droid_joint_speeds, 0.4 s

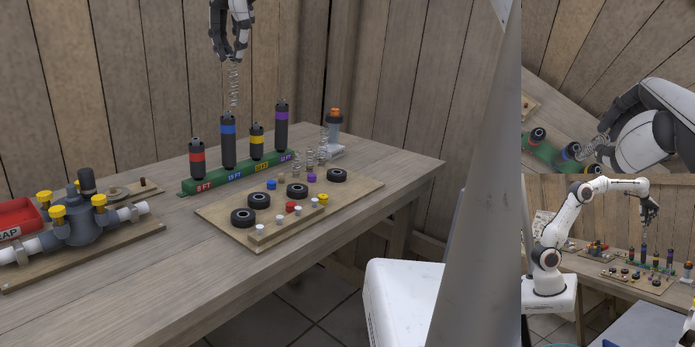R joints -34 31 62 -4 61 -39, 644 471 1114, 0 -1 -100, 62 79 -1, 16, tips 21 48 176, 33 87 178, 9 83 177, -15 61 79, -31 59 73. Torso joints 488. Base. Camera -270 280 1218, 90 12 -41, 13 -99 1

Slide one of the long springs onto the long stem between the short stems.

[-0.04, 0.08, -0.07, -0.02, -0.02, 0.05, 0.99, 0.000, 0.000, 0.000, 0.000, 0.000, 0.000, 0.000, 0.000, 0.000, 0.000, 0.000, 0.000, 0.000, 0.000, 0.000, 0.000, 0.000, 0.000, 0.000]
